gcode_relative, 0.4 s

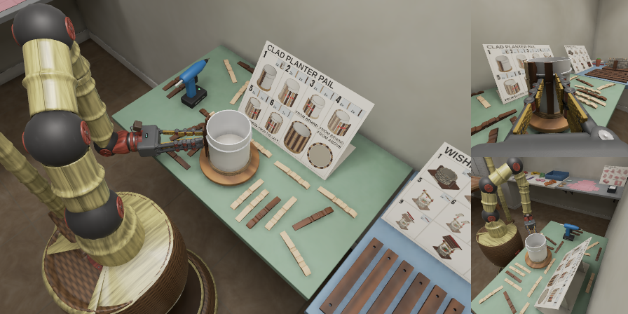R 398 56 151, 74 -67 1, -67 -74 0, 27. Base. Camera 23 -472 1001, 40 38 -83, 69 -72 0

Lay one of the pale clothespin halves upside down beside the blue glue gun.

G91 G1 X-24.7 Y22.0 Z0.5
